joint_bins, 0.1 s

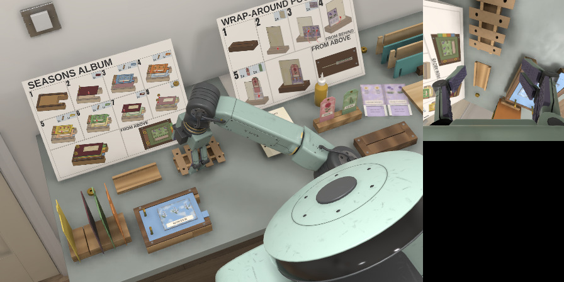R joints 46 79 -64 106 -101 99 133, 773 54 120, 28 19 -94, -94 -15 -31, 96. Torso joints 619. Base. Camera -224 288 1337, 62 -19 -76, -39 -92 -9

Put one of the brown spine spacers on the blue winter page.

120 134 119 112 132 129 131 235 128 128 128 128
